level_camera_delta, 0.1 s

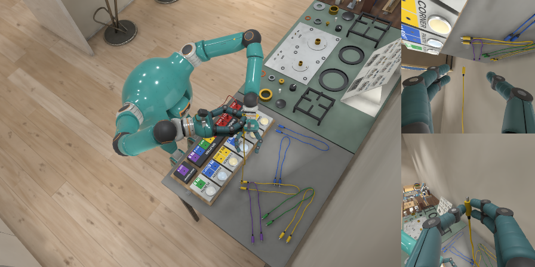R 14 806 485, 98 9 19, 19 -1 -98, 6, tips 0 -12 145, 12 12 146, -12 12 146. L 47 1328 621, -12 54 -83, 99 0 -14, 67, tips 0 43 146, 12 -42 147, -12 -41 147. Base. Camera 1475, -12 87 48, 99 13 0

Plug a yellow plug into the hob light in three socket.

R500500499500500500494t500515493i500486494m500487495 L490510456498499501478t500489500i500512500m500512500 B500500500
